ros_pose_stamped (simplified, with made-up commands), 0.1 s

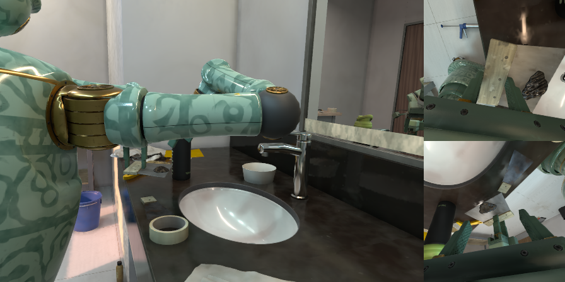R 424 -312 190, 13 50 -86, -96 27 1, 88. L 469 -155 97, 1 1 -100, 10 -99 -1, 41. Camera -408 -507 347, 98 12 -18, 13 -99 2
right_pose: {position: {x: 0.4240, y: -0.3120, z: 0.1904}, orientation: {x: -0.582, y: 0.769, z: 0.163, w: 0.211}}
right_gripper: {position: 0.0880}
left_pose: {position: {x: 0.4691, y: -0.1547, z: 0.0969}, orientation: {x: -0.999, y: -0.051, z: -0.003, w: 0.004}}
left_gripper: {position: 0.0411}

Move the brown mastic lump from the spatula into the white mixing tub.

right_pose: {position: {x: 0.4291, y: -0.2956, z: 0.1827}, orientation: {x: -0.619, y: 0.730, z: 0.184, w: 0.223}}
left_pose: {position: {x: 0.4560, y: -0.1577, z: 0.1047}, orientation: {x: -1.000, y: 0.024, z: -0.004, w: 0.004}}
left_gripper: {position: 0.0312}
